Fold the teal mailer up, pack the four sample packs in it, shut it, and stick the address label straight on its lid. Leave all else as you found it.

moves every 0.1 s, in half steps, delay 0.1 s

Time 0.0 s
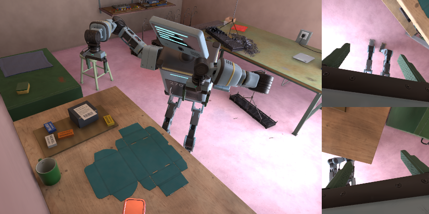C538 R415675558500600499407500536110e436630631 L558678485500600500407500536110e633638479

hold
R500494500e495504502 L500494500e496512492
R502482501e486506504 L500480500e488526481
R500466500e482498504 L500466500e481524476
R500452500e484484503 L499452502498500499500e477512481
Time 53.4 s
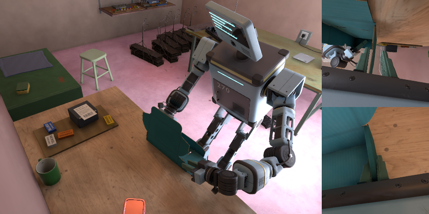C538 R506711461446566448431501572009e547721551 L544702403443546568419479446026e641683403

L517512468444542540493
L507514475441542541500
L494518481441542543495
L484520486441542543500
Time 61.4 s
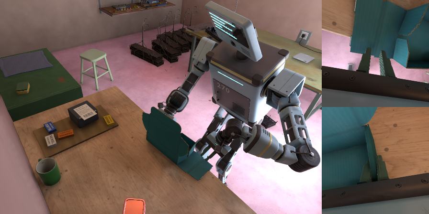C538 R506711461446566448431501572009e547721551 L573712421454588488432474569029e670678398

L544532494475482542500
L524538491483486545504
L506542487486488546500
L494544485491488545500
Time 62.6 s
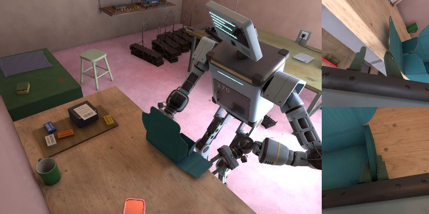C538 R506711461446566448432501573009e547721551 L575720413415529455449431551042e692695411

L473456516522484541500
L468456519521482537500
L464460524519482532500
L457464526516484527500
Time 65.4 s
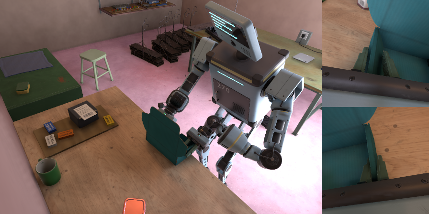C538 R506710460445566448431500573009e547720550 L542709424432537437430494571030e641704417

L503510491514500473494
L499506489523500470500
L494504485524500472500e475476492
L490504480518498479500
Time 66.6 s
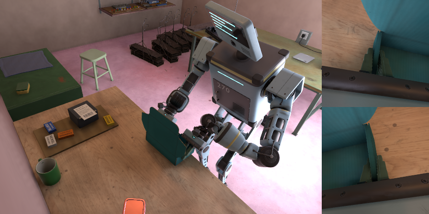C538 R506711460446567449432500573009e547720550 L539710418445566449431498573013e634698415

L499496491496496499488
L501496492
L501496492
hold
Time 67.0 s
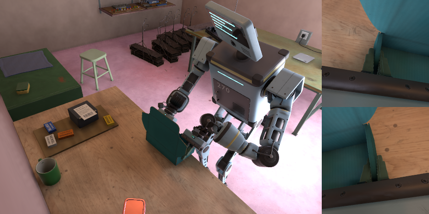C538 R506710460446566448432501573009e547721550 L539710418446566448431500572008e634697415

hold
hold
L499498491499498502508
L499500491
L498504493
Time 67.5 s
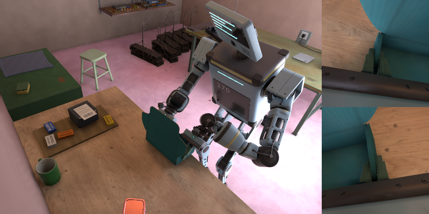C538 R506710460445566448432501573009e547721550 L538710418445566448431500573009e634697415

L498510495
L497518497
L494526498
L496536501
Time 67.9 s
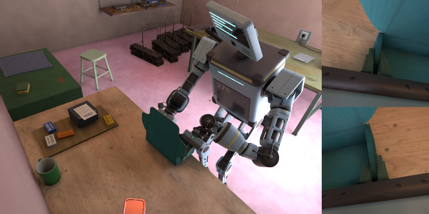C538 R506711460446567450432500573009e547720550 L538711417445565448431500573010e634698415

L497540501500496500508
L497538501
L498540499e505510504
L496540499
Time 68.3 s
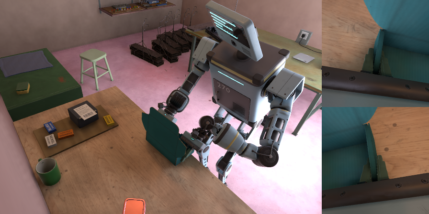C538 R506711460446567449432500573009e547720550 L538714418446567449431499572010e634699416

hold
hold
hold
R497506501497496503500 L496532499495498502490
R497504501499498502500 L496526499
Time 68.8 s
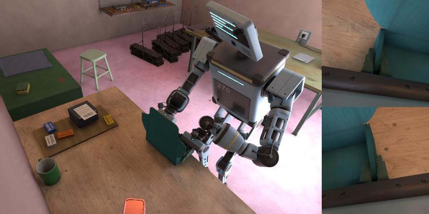C538 R506711460446567450432500574009e547720550 L538714418447568450431500573009e634698415

R496500499499500502500 L495518496497498503500
R495498496 L493508496499500504500
R490498492499502502500 L484502490499502504500
R485498488499504502500 L476498483499504504500
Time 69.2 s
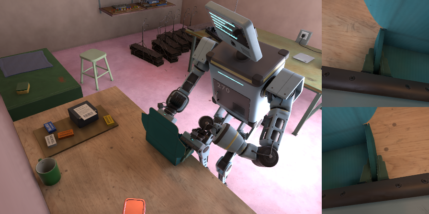C538 R505710460445567450433500574009e547720549 L537714417446568450432500573009e634698415

R484500486500506500500 L473500480499506502500
R484502486500506500500 L473500480499506502500
R487502489500506500500 L476500483499504502500
R489502494 L480500489499504502500
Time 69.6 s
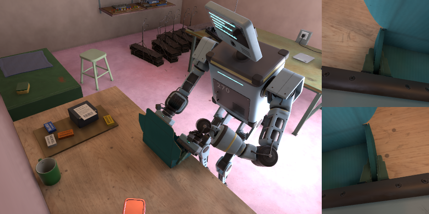C538 R502710457443567453436500577009e546718546 L532714413444568453435500576009e632696415

R493502496 L487500494
R497502497501500498531 L495500496499500502531
hold
L500502500
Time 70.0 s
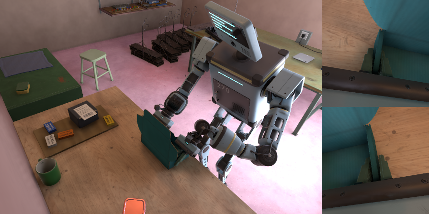C538 R501710456443567453437501578032e546718545 L530713412443568453436499577027e631696415

R499502502500500500500
hold
hold
hold
Re470486513
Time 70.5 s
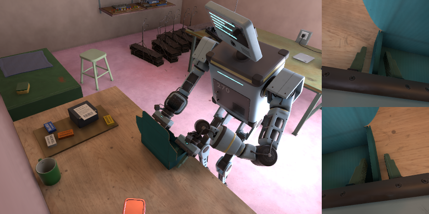C538 R501710456443567453437501578040e546718545 L530714412443568453436499577040e631696415

R500500500e445472525
Re435464528
Re438462525
Re441458524
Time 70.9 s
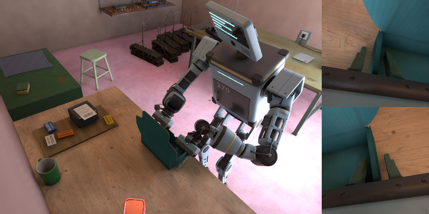C538 R501710456442567453437500578040e534711550 L530714412443568453436499577040e631696415

R498500499500500500500e444452521
Re447450518
Re452448515
Re455446514
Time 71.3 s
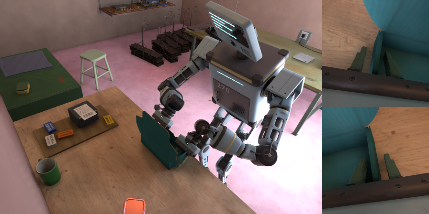C538 R501710456442567453437500578040e522700554 L530714412443568453436499577040e631696415

Re458442511
Re461440508
Re464438507
Re469438504
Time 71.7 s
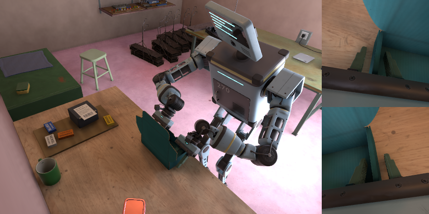C538 R501710456442567453437500578040e514687556 L530714412443568453436499577040e631696415

R498500499e472438501
Re475436498
Re480436497
Re483434494
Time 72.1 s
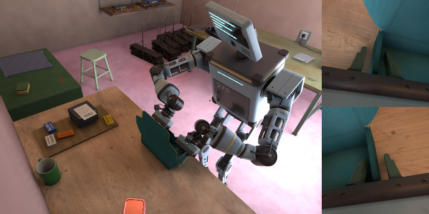C538 R501711456442567453437500578040e509674555 L530714412443568453436499577040e631696415

Re488434492
R502498501e490438492 L500500500
R505486504e492454497 L505490504
R513474511e494472504 L514476509
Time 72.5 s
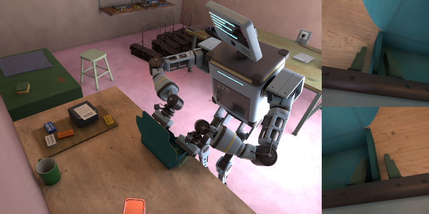C538 R501710457443567453437500578040e507662554 L531713412443568453436499577040e632696415

R521450518e494472511 L522448516
R529434525498502499500e495466513 L532432524500500500500e501474485
R522426535500510494500 L547428524503502497500e506472481
R510426546503522486500 L561428521508502496500e514474477
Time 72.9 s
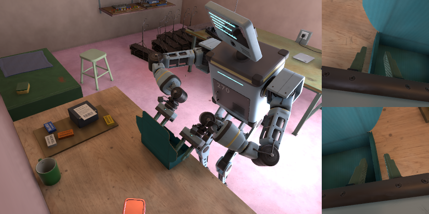C538 R506697462442568455439502580040e505654557 L537700417443568454436499577040e632692412

R486438561507542475500 L579434517515504494500
R463448576507558467506 L594438509520506492500
R446460589508570458500e496476530 L601444501522508491500e559470463
R438470595509574455511e495480532 L602450499524508491500e576444450
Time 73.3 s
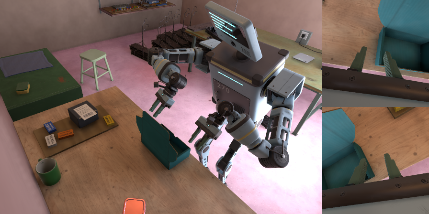C538 R500685478448583480475508597046e504648562 L556686419445576466439492579040e641687405

R438474593509574456500e496484530 L585458500520506492500e576430452
R445478585509568461507e498472531 L561472500515506493500e557448469
R456480565507552468500e502460526 L534484501510504495500e530474487
R471486543505534480500e502466518 L513496500e512492496
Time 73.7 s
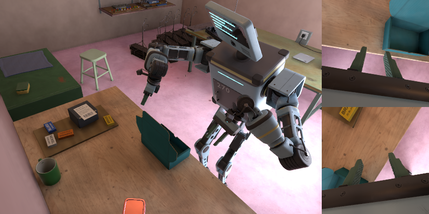C538 R488680496471596505524502597059e504642569 L570680419447582477442486580040e654676398

R487492521503516491500e502482507
hold
R500502500500500500500
L500500500
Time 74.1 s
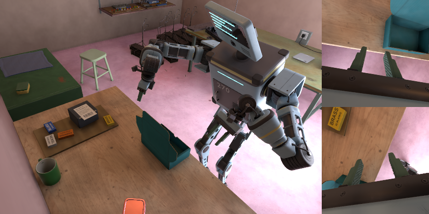C538 R487679498476597508532500595059e504640570 L570680419447582477442485580040e654676398

hold
hold
L500498500
hold
hold
